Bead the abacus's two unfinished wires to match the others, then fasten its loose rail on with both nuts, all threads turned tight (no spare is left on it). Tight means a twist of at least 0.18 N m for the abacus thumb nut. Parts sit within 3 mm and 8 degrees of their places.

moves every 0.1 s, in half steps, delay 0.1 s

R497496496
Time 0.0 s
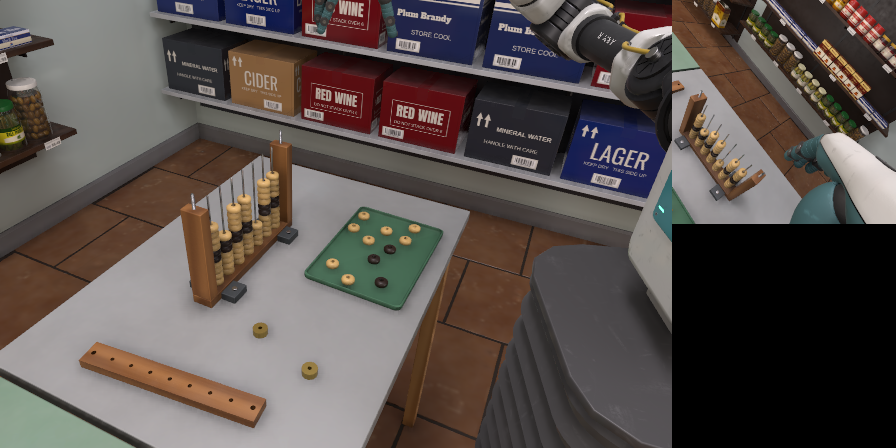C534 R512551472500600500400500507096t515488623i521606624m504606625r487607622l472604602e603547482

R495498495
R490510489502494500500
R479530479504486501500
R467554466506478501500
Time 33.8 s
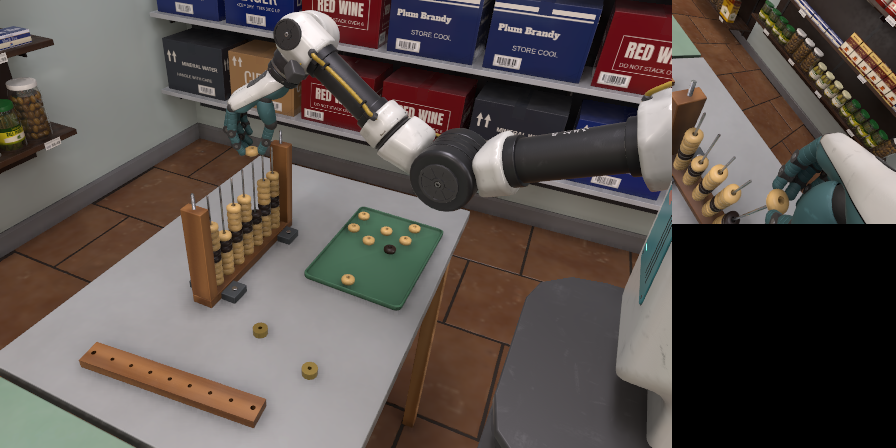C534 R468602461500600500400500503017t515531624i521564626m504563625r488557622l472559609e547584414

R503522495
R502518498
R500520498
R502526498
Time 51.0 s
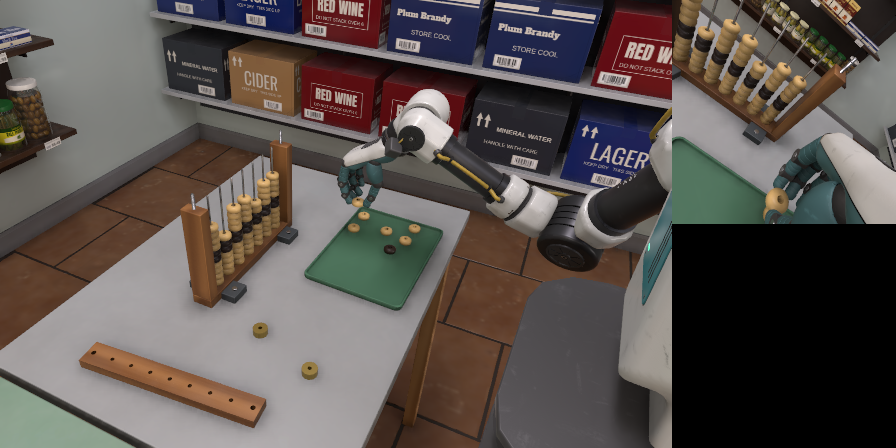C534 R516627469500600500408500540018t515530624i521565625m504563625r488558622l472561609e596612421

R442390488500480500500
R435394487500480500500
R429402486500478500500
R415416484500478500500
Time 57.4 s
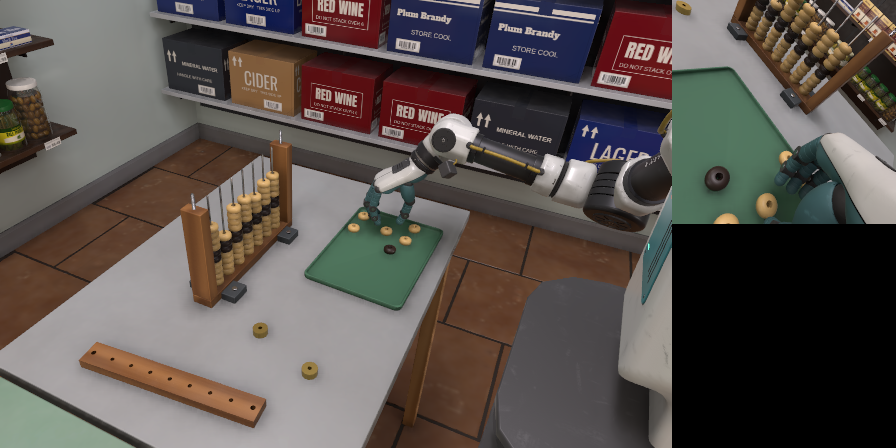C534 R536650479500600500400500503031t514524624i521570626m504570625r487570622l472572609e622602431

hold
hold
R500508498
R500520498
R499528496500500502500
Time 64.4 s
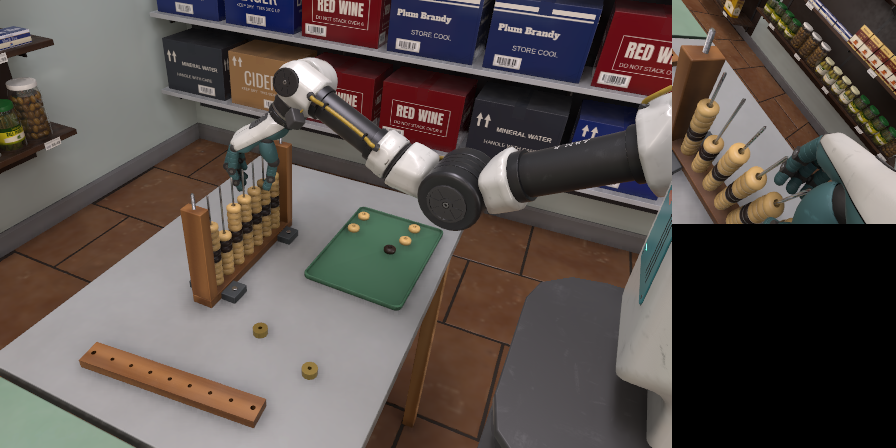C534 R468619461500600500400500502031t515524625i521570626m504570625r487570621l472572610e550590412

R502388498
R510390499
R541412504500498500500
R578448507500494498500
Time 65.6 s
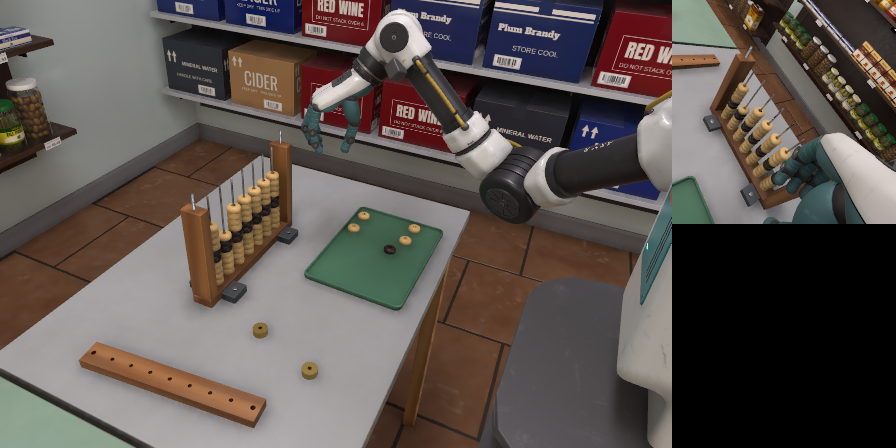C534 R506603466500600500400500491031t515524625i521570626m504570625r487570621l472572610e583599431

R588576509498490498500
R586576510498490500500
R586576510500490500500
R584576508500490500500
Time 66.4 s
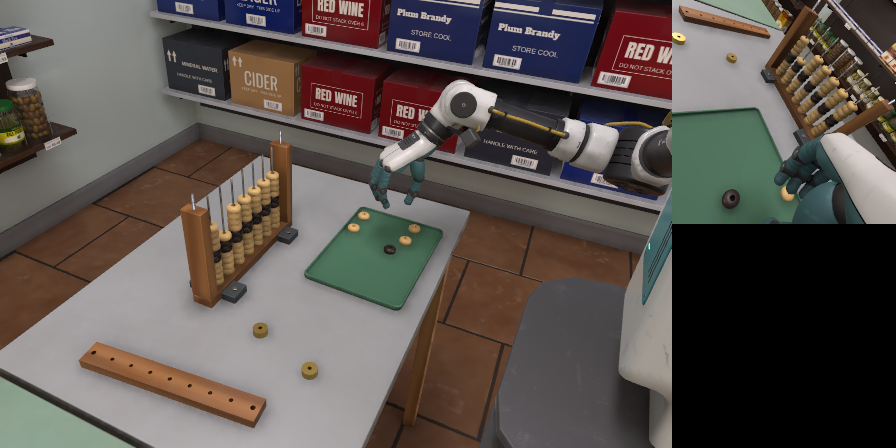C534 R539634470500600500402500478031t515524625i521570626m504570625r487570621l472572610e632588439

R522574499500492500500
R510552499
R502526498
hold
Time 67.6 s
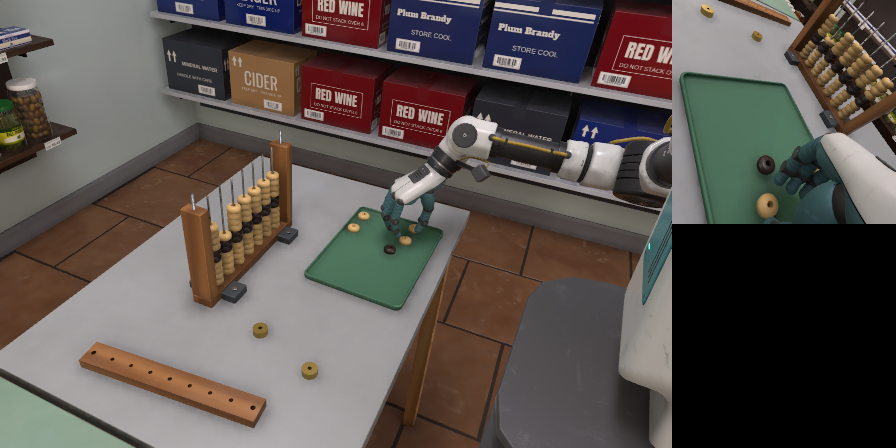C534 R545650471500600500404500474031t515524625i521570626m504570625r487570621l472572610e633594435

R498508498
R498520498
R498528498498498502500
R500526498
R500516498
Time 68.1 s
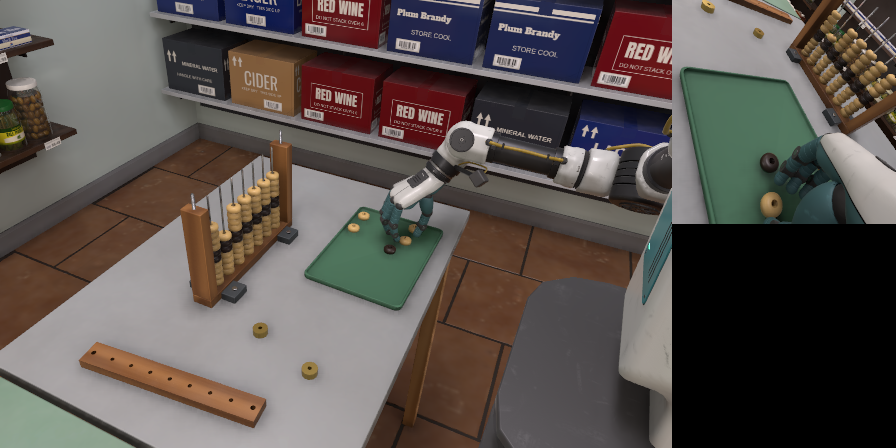C534 R545653471500600500404500473031t515524625i521570626m504570625r487570621l472572610e631596433

hold
hold
Rt500507500i500493500m500494500r500495500l501495500
Rm500490500r500491500
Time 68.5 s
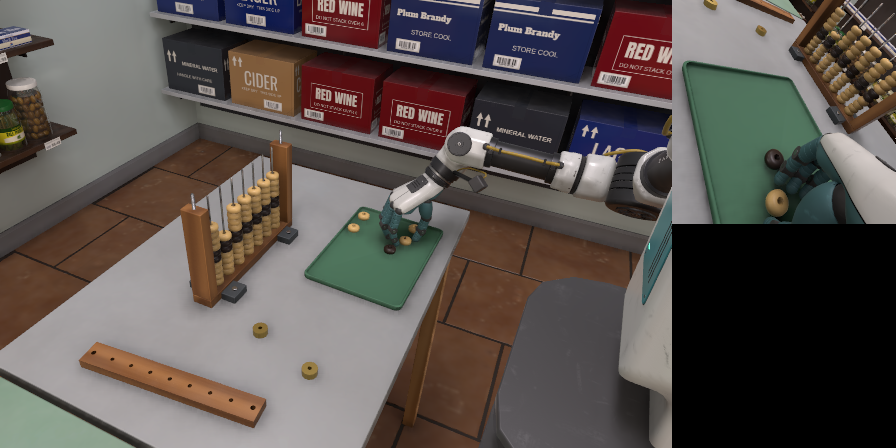C534 R545656471499600499404499473031t515524625i521570626m504570625r487570621l472572610e630598432

Ri500493499m500495500r500496500l500495500
Rt500505500i499494500m500495500r500496500l500495500
Rt501505499i499496499m500500499r500494500l500492500
Rt501509497i499495498m500499499
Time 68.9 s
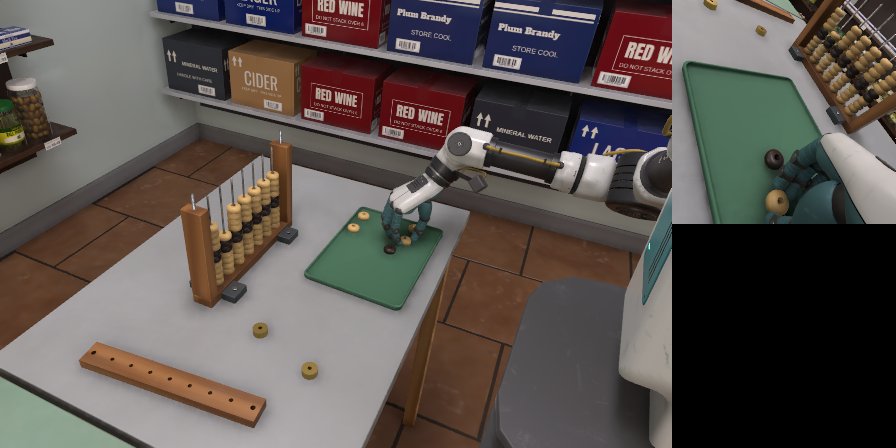C534 R545655471499600499404499473019t515529625i521563626m504562626r487563621l472565610e630598432

Rt501513496i500493498m501498499
Rt501508497i500495498m501498499r500499500
Rt501507498
hold
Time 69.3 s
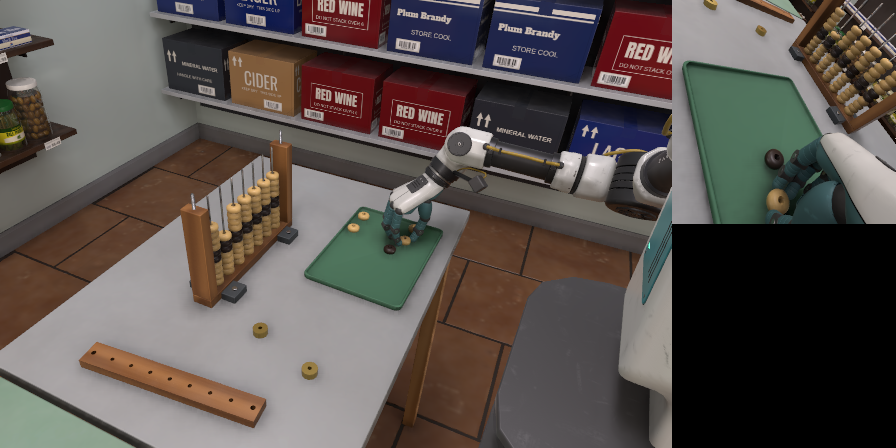C534 R545656471499600499404499473018t515530624i521564626m504563625r487557621l473559610e630598432

hold
R500480498
R497460496
R485430494502502500500
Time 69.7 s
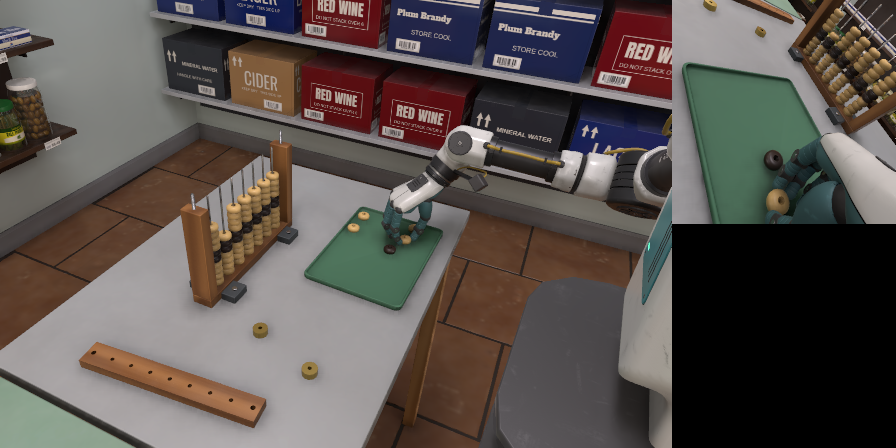C534 R545654471499600499404499473018t515530624i521564625m504563625r487557621l473559610e631597433

R470410486502504498500
R446402478502506498500
R427408468500508498500
R412414464498510500500
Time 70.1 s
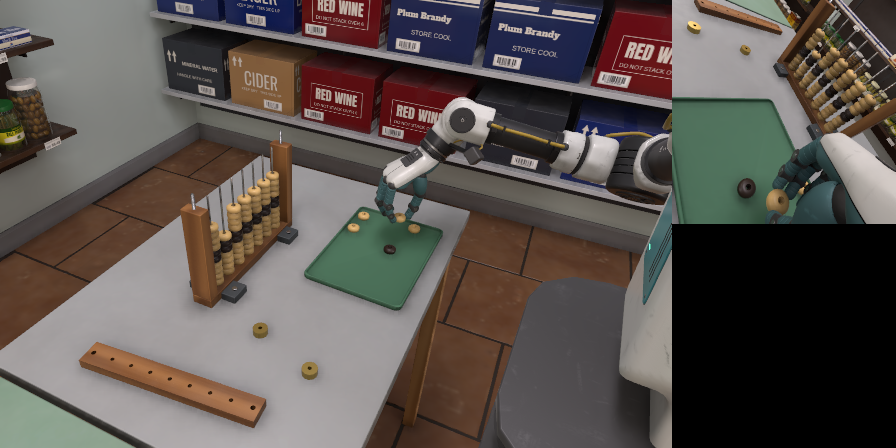C534 R538638469500600500403500475018t515530624i521564625m504563625r487557621l473559610e631593436

R410416465500510500500
R412416464500508500500
R412416464500508500500
R412416464500510500500
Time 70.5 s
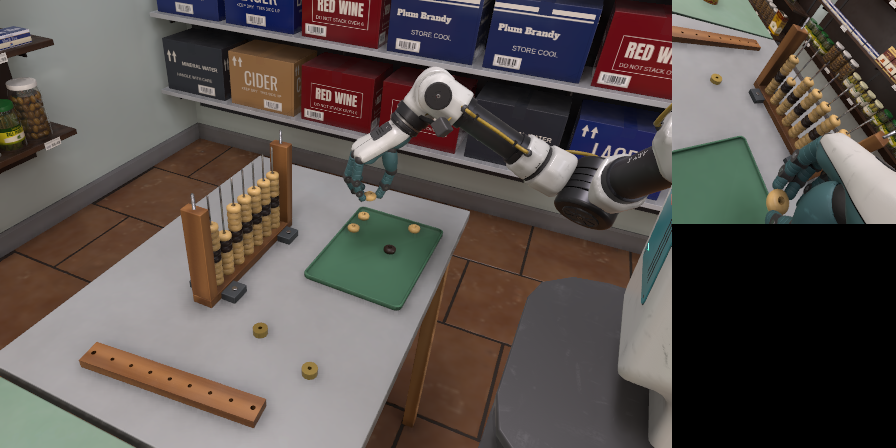C534 R521622462500600500402500482018t515530624i521564625m504563625r487557621l473559610e612602433

R412416464500510500500
R414416462500510500500
R409418461502508500500
R405428459502510500500
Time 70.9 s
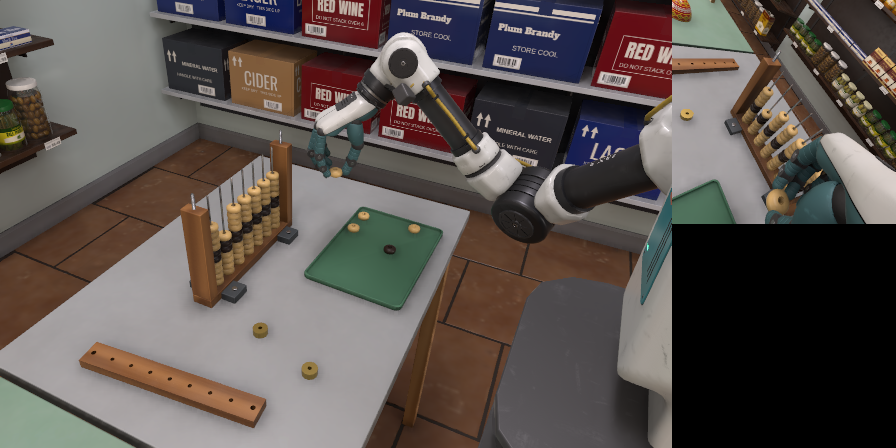C534 R502605455500600500401500489018t515530624i521564625m504563625r487557621l473559610e577604423

R399438458502510500500
R397454457500510500500
R392466453500508500500t501508498i500494499
R388480454502510500500t501510497
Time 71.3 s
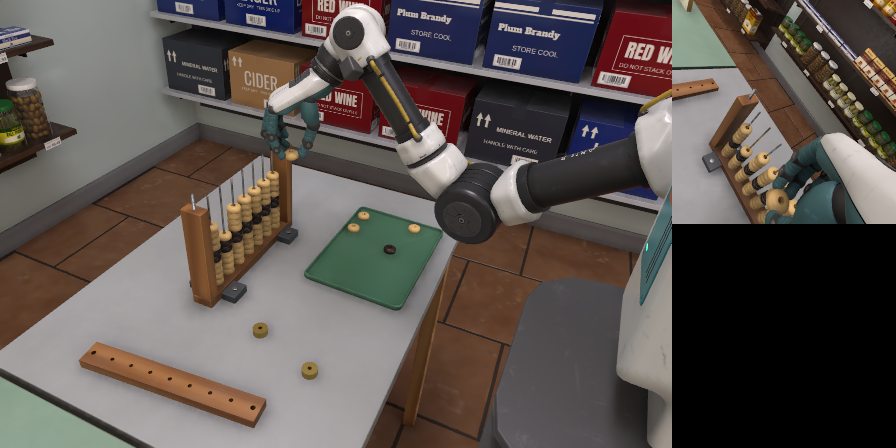C534 R484596448500600499400500495018t515530624i521564625m504563625r487557621l473559610e558598414

R388490454502510502500t501511497i499493498m500497499
R397506457502510502500
R407520461502508502500t501510498
R442532474
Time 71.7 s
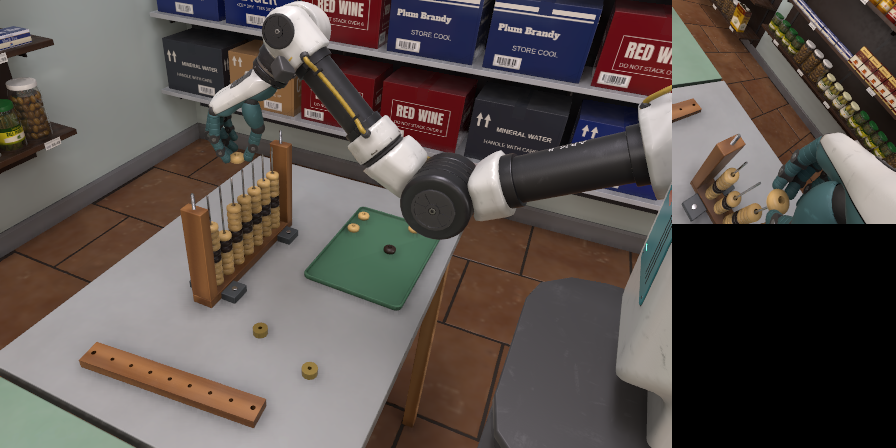C534 R463596440501600500400501501018t515531624i521564626m504563625r487557621l473559610e542588402

R474536488
R496528499
Rt501507498i500495498m500498499
hold
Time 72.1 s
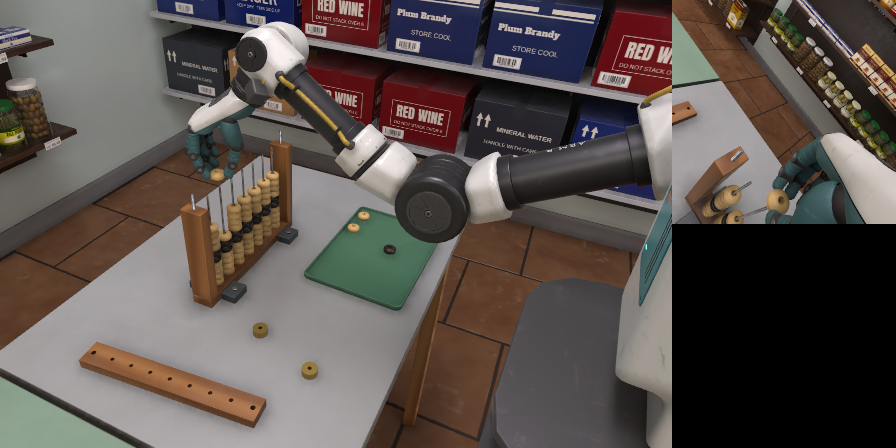C534 R457602438500600500400500502018t515530624i521564626m504563625r487557621l473559610e540586398

Ri500495499
hold
hold
hold
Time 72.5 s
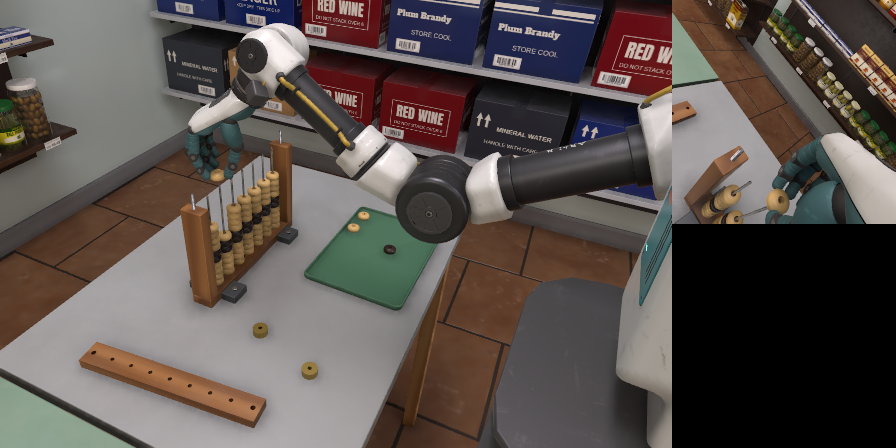C534 R457602438500600500400500502018t515530624i522564626m504563625r487557621l473559610e540587398

R504498497
hold
R503496495
hold
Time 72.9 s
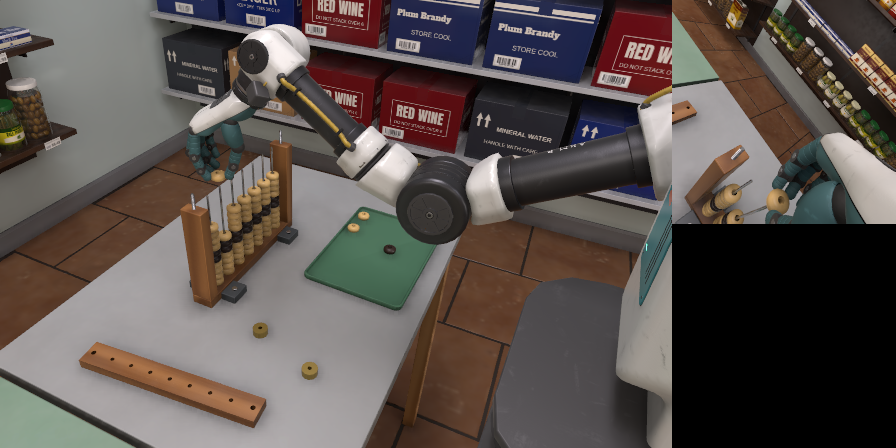C534 R458602438500600500400500502018t515530624i522564626m504563625r487557621l473559610e540587398

R501496496
hold
R502502498
R502512498
R502518498
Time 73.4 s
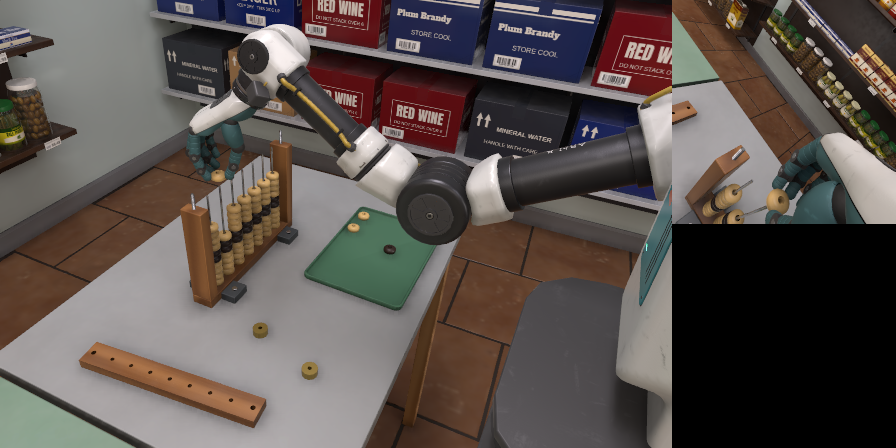C534 R458603438500600500400500502018t515530624i522564626m504563625r487557621l473559610e540588398

R502520498
R500518498
R501522496
R501532496
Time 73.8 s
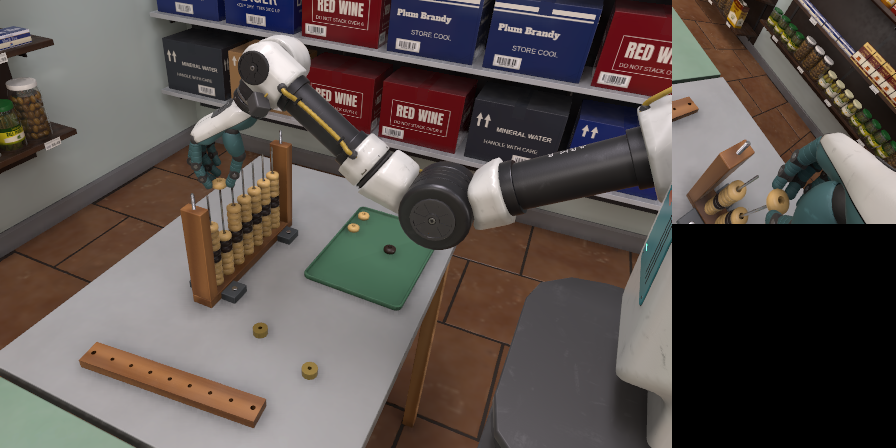C534 R458607438500600500400500502018t515530624i522564626m504563625r487557621l473559610e541589397

R501550496
R500564498
R502570498
R501562496t501503499i500497499m500499500
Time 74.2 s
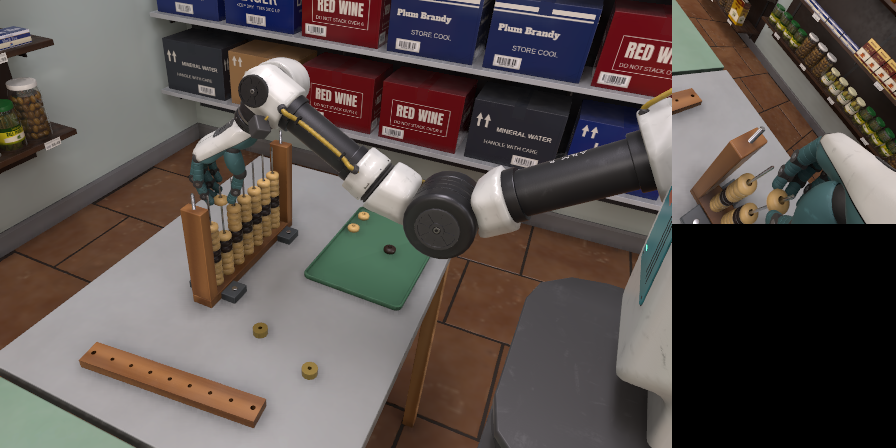C534 R458618438500600500400500502018t515530624i522564626m504563625r487557621l473559610e544593396

R501550496t499500500i500499500m500499500
R501530496t500498500i500502500m500502500r500502500l500502500
R502514498t500496500i500505500m500505500r500505500l500505500
Rt501494500i500507500m500507500r500512500l500511500
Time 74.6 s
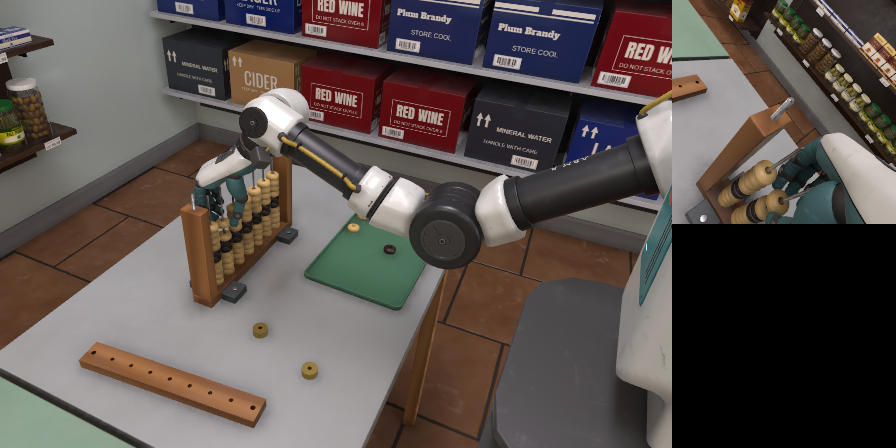C534 R458626438500600500400500502020t514529624i522565626m504564625r487558621l473560610e545596395

Rt501496500i500505500m500505500r500510500l501508500
Ri499502500m500502500r500507500l500508500
hold
hold
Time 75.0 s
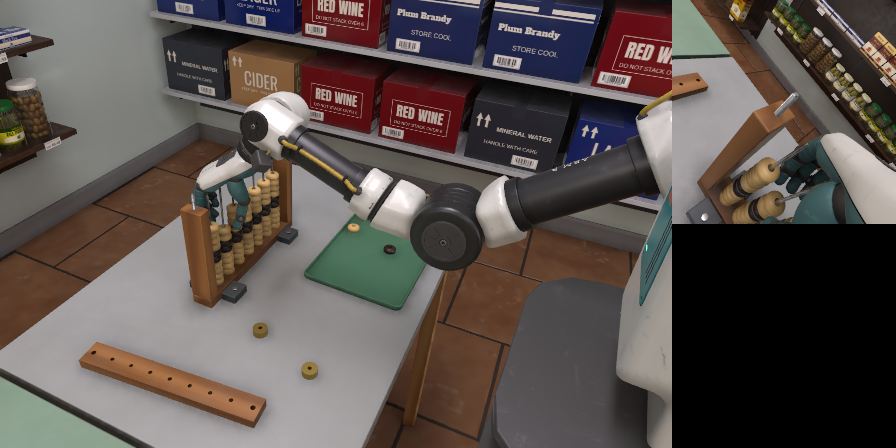C534 R458627438500600500400500502031t515524624i522571626m504570625r487569621l473570610e546596395

R501480496
R501458496
R499426496
R500406498498500500500
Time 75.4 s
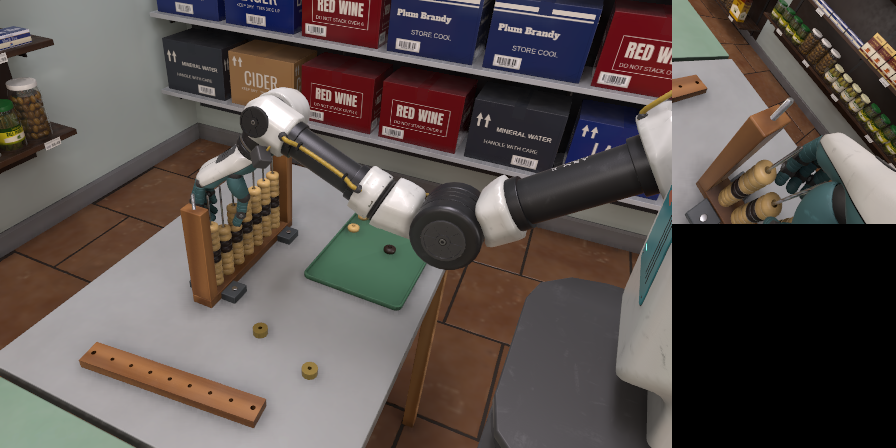C534 R458624438500600500400500502031t515524624i521571626m504570625r487570621l472573610e545595396

R500386498
R506382501
R525394508
R552418521500498500500
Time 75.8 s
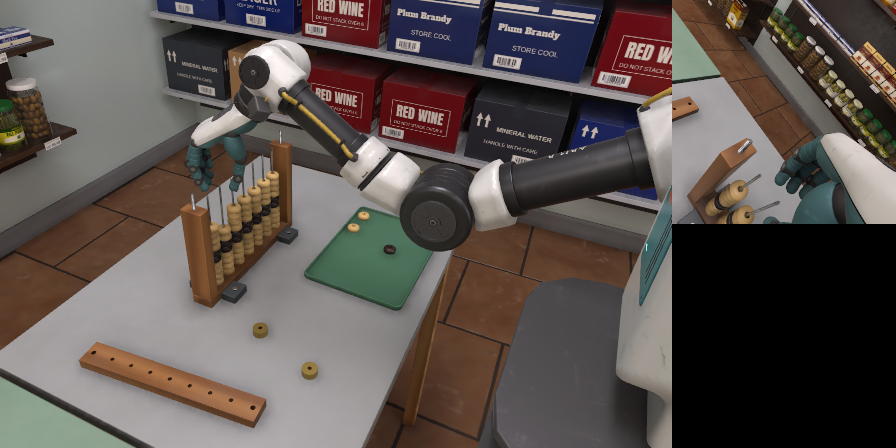C534 R458602438500600500400500503031t515524624i521571626m504570625r487570621l472573610e541587399

R580454535500496500500
R598484546500494498500
R609502551500492498500
R609508551500492500500
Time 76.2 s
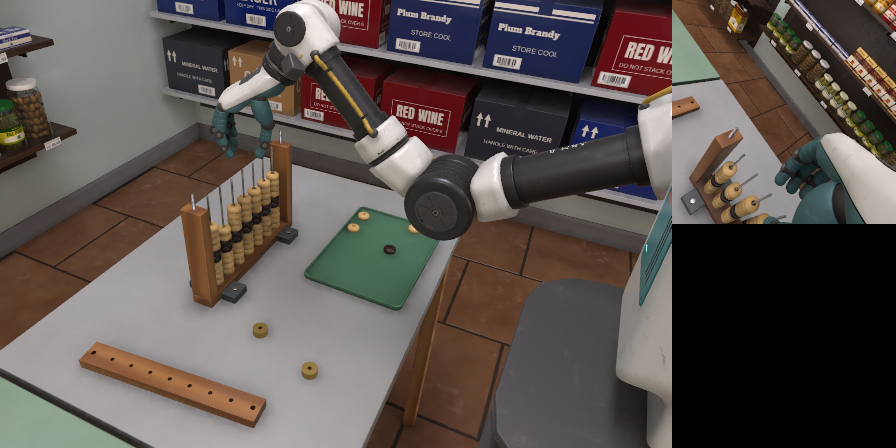C534 R474594445500600500400500500031t515524624i521571626m504570625r487570621l472573610e549592408

R608518547500492500500
R606526547500494498500
R602536546500494498500
R599546544500494500500
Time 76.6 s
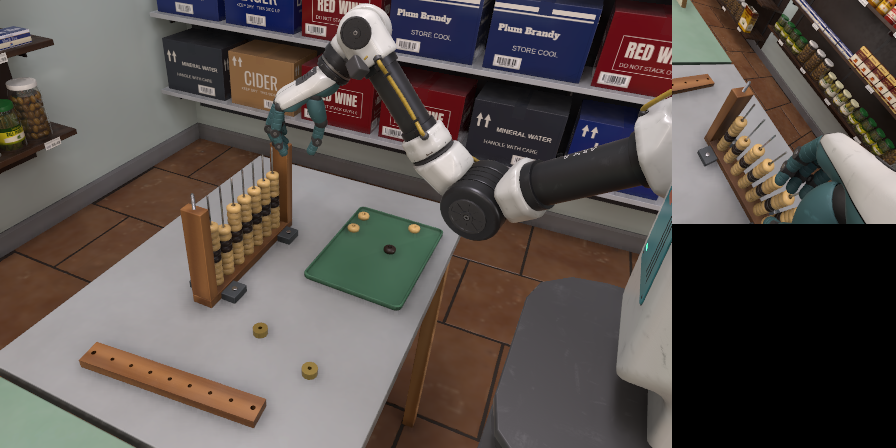C534 R494599455500600500400500495031t515524624i521571626m504570625r487570621l472573610e569600422

R595556543498492500500
R593560541498494500500
R591562541500494500500
R591564539500494500500
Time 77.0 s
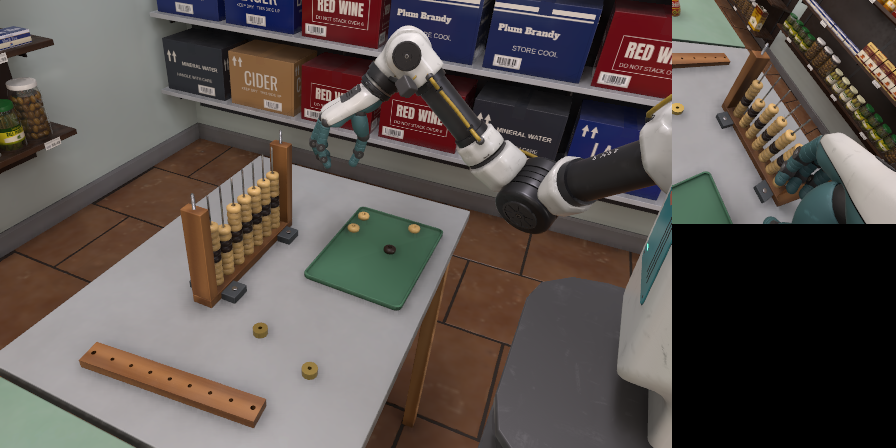C534 R512610464500600500400500490031t515524624i521571626m504570625r487570621l472573610e597602432

R591564541500492500500
R591564539500494500500
R591564541500494500500
R591564541500494500500
